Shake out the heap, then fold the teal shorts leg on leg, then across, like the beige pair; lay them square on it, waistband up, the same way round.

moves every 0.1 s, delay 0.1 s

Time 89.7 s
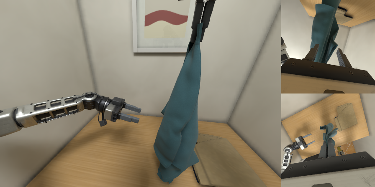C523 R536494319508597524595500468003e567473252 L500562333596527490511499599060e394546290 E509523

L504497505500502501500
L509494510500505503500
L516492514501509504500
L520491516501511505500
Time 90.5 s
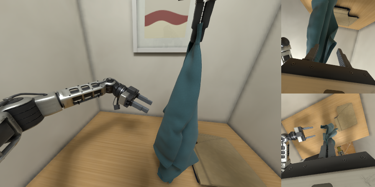C523 R536494319508597524595500468003e567473252 L513557343587538469534500594060e415541305 E509523

L526498503500504502500e530491509
L526501498e521495506
Re503501502 L526505495501500501500
L526509493
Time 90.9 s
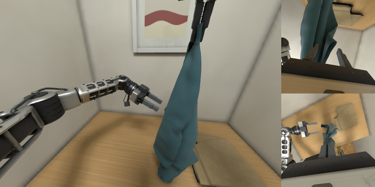C523 R536495319508597524595500468003e567473252 L524557344584540464539501592060e429539310 E509523

L525512491
L522514489
L516512489
L511509491
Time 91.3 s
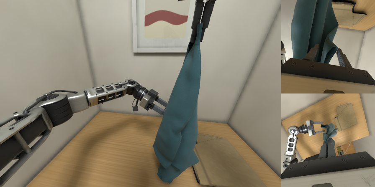C523 R536495319508597524595500468003e567474252 L535563340584541464539500592060e434541311 E509523

L506505495
hold
hold
hold
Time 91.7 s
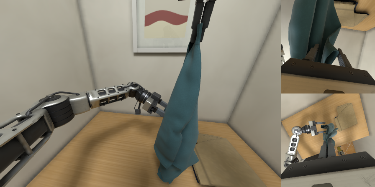C523 R536495319508597524595500468003e567474252 L537564338584541465539500592060e435542311 E509523

hold
hold
hold
hold
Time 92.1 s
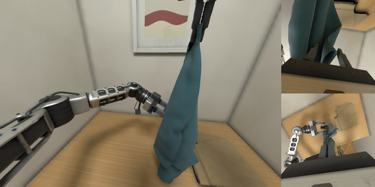C523 R536494319508597524595500468003e567474252 L537564338584541465539500592060e435542311 E509523

hold
hold
hold
hold
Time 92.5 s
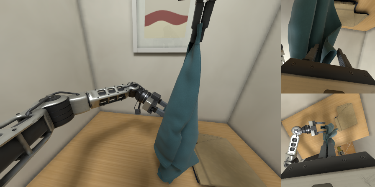C523 R536494319508597524595500468003e567474252 L537564338584541465539500592060e435542311 E509523

hold
hold
hold
hold
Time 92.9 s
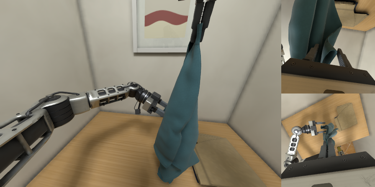C523 R536494319508597524595500468003e567474252 L537564338584541465539500592060e435542311 E509523

hold
hold
hold
hold
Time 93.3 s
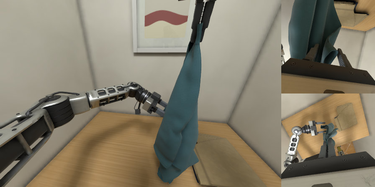C523 R536494319508597524595500468003e567474252 L537564338584541465539500592060e435542311 E509523

hold
hold
hold
hold
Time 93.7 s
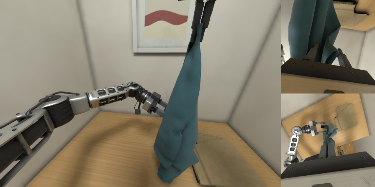C523 R536494319508597524595500468003e567474252 L537564338584541465539500592060e435542311 E509523

hold
hold
hold
hold
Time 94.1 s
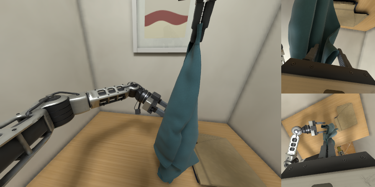C523 R536494319508597524595500468003e567474252 L537564338584541465539500592060e435542311 E509523

hold
hold
L500500500500500500490
L500500500500500500460
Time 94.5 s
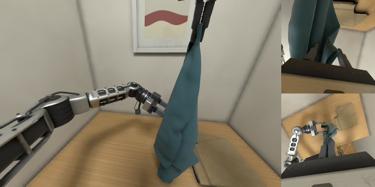C523 R536494319508597524595500468003e567474252 L537564338584541465539500592059e435542311 E509523

L500500500500500500460
L500500500500500500490
L500500500500500500495
L500500500500500500495
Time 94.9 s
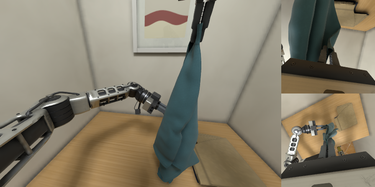C523 R536494319508597524595500468003e567474252 L537564338584541465539500592011e435542311 E509523

hold
hold
hold
hold
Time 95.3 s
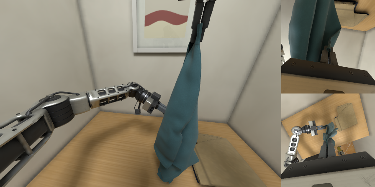C523 R536494319508597524595500468003e567474252 L537564338584541465539500592004e435542311 E509523

hold
hold
hold
hold
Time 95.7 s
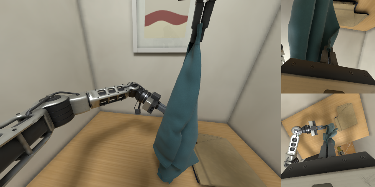C523 R536494319508597524595500468003e567474252 L537564338584541465539500592004e435542311 E509523

hold
hold
hold
hold
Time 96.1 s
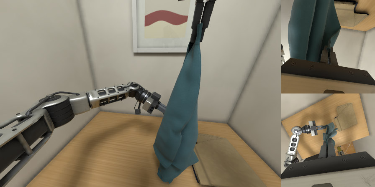C523 R536494319508597524595500468003e567474252 L537564338584541465539500592004e435542311 E509523

hold
hold
hold
hold
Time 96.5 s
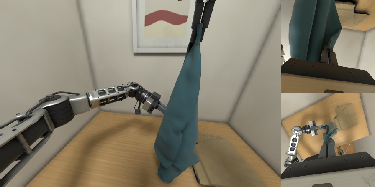C523 R536494319508597524595500468003e567474252 L537564338584541465539500592004e435542311 E509523

hold
hold
hold
hold
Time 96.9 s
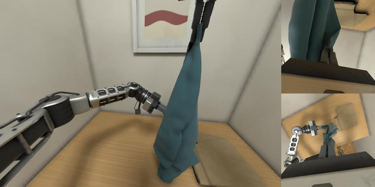C523 R536494319508597524595500468003e567474252 L537564338584541465539500592004e435542311 E509523

hold
hold
hold
hold
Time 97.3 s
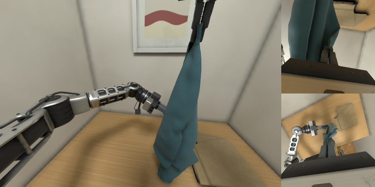C523 R536494319508597524595500468003e567474252 L537564338584541465539500592004e435542311 E509523

hold
hold
hold
hold
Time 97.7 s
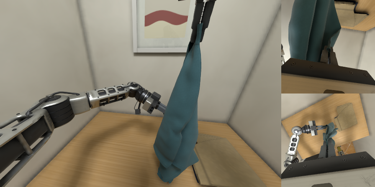C523 R536494319508597524595500468003e567474252 L537564338584541465539500592004e435542311 E509523

hold
hold
hold
hold
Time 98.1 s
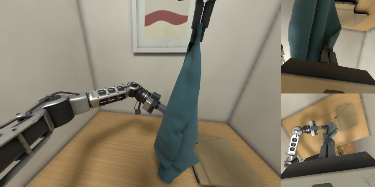C523 R536494319508597524595500468003e567474252 L537564338584541465539500592004e435542311 E509523

hold
hold
hold
hold
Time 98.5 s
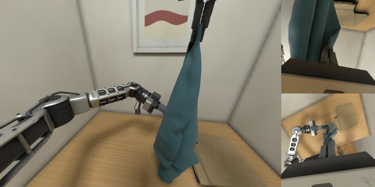C523 R536494319508597524595500468003e567474252 L537564338584541465539500592004e435542311 E509523

hold
hold
hold
hold
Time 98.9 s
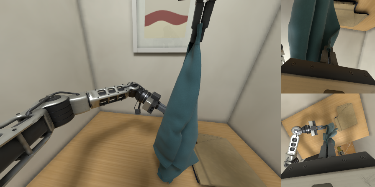C523 R536494319508597524595500468003e567474252 L537564338584541465539500592004e435542311 E509523

hold
hold
hold
hold
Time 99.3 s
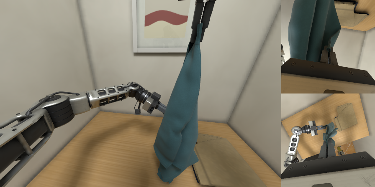C523 R536494319508597524595500468003e567474252 L537564338584541465539500592004e435542311 E509523

hold
hold
hold
hold
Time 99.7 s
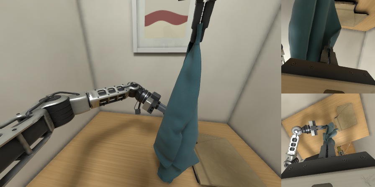C523 R536494319508597524595500468003e567474252 L537564338584541465539500592004e435542311 E509523

hold
R501500500500497500500 L497498500
R502500500500494500500 L492496501500499501500
R503499500501490500500 L487494502501499502500
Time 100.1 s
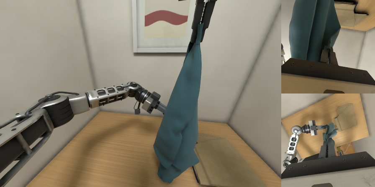C523 R536495319508597524595500470003e568474252 L536564338584541465539500592004e435542311 E509523

R503499500501487500500 L484492502501499503500
R503500499500485500500 L482489502501498503500
R504500500500483500500 L480488502502498504500
R504500500500483500500 L479487502502499504500
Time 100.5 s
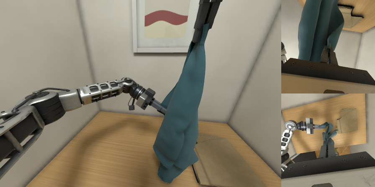C523 R538495319502597526600500491003e572475252 L529560339583545468536500593004e429539310 E509523

R504500499500483500500 L480486502502499505500
R504500499500482500500 L480485501502498505500e488481495
R504500499500483500500 L480484500502498505500
R504501499500483500500 L479483501501498506500
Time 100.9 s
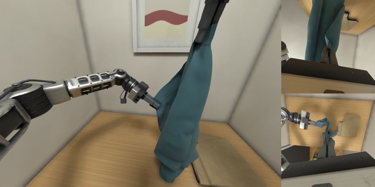C523 R540495319496597525599500514003e577477253 L521554340581552471534500594004e423532308 E509523

R504501499500483500500 L480483501501498506500
R504501500500484501500 L481482501502498506500
R503501499500484500500e508503501 L481482500502498506500
R503501499501484500500 L481481499502498506500
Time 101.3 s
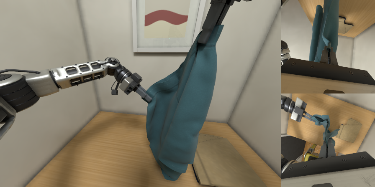C523 R542495319489597523591500541003e582479254 L511546340576560476530500595004e418525305 E509523

R503501499501484500500 L480481499502498507500
R504502499500484500500 L480480498502498508500
R504502499500484500500 L481478497502498508500
R504502499500484500500 L481476496502498508500
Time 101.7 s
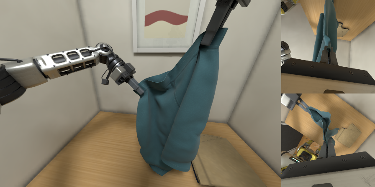C523 R543497318484597521578500563003e585481255 L502537339569569480527501596004e415518301 E509523

R504503498500484500500 L481475494503497508500
R503503498500484500500 L480475493503497509500
R503503498500483500500 L480474492502498510500
R504504499499483500500 L481472491502498510500
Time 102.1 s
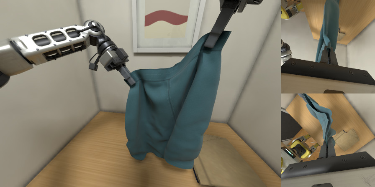C523 R545498318479597516560499580003e588484257 L493526337560578485523500597004e413510297 E509523

R504505499499483500500e503505504 L481471490502497510500e504477488
R503505499500482500500e503504503 L480470489502497511500e506476487
R503504498500483500500 L480469488502498511500e508477488
R503504498500484500500 L482471489502498511500
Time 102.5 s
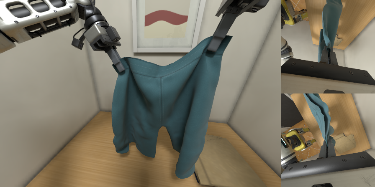C523 R546500317476597510537500593003e590486259 L485513332547587490519501598004e415501292 E509523

R503505499500485500500 L484474491502498510500
R503503499500489500500 L488479492502498508500
R502502499500492500500 L492485494501498505500
L496492497500499503500
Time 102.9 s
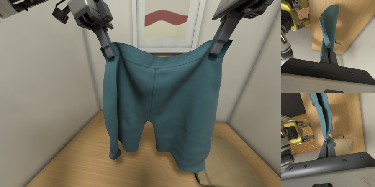C523 R547502317475597505518500598003e591488261 L478503328535593494516500599004e418493288 E509523

hold
R500500500
hold
hold
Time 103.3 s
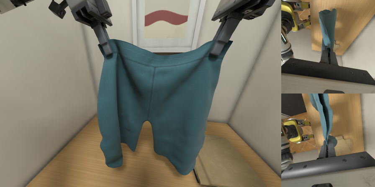C523 R548502317475597504516500599003e591489262 L478502328534594494515501599004e420492287 E509523

hold
hold
hold
hold
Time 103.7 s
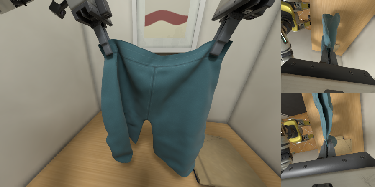C523 R548502317475597504516500599003e591489262 L478502328534594494515501599004e420492287 E509523

hold
hold
hold
hold
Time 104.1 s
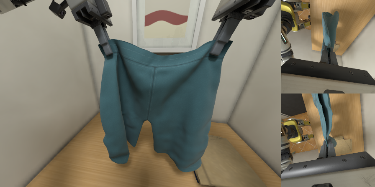C523 R548502317475597504516500599003e591489262 L478502328534594494515501599004e420492287 E509523

hold
hold
hold
hold
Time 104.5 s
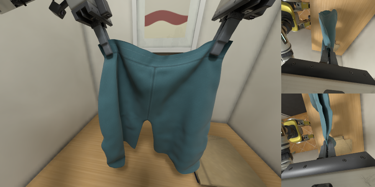C523 R548502317475597504516500599003e591489262 L478502328534594494515501599004e420492287 E509523

hold
hold
hold
hold
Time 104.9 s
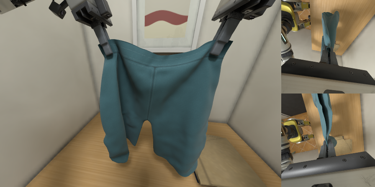C523 R548502317475597504516500599003e591489262 L478502328534594494515501599004e420492287 E509523

hold
hold
hold
L499500500
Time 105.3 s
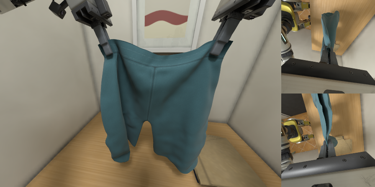C523 R548502317475597504516500599003e591489262 L478502328534594494515501599004e420492287 E509523

R500500500e503497499 Le496498499
Re506494499 Le493494500
Re509492499 Le491492500
Re510490498 L500501500e490491501
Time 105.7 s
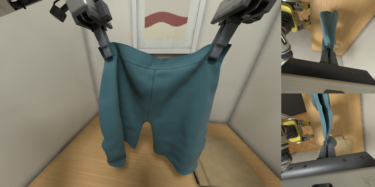C523 R547505317475597504516500599003e592490261 L478505328534594494515501599004e418493287 E509523

Re510489498 Le490491501
Re509490499 L500500500e491491501
Re507491499 Le493492500
Re505493499 L500499500e495494500
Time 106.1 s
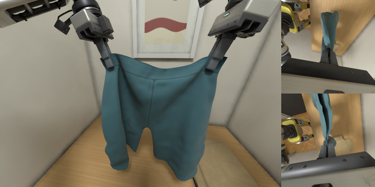C523 R547511317475597504516500599003e596492261 L478511328534594494515501599004e414496288 E509523

Le497496500
hold
hold
hold
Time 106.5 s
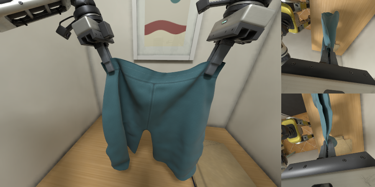C523 R547515317475597504516500599003e598493261 L478515328534594494515501599004e413497288 E509523

hold
hold
hold
hold
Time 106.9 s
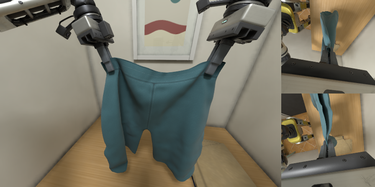C523 R548515317475597504516500599003e598493261 L478514328534594494515501599004e413497288 E509523

hold
hold
hold
hold
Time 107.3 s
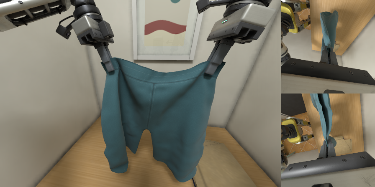C523 R548515317475597504516500599003e598493261 L478514328534594494515501599004e413497288 E509523

hold
R501500498500500499500 L498501499501500502500
R502501497501500496500 L496502498503500504500
R504503496502500494500 L495503497505499507500
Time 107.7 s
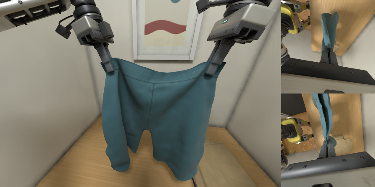C523 R548515316476597504516499599003e598493260 L477515328532595495515500599004e413497287 E509523

R504505495503500492500 L493504496506499509500
R506506494504500491500 L492505496507499511500
R506506494504500490500 L491506496507499512500
R506505494503500490500 L492506496507499511500
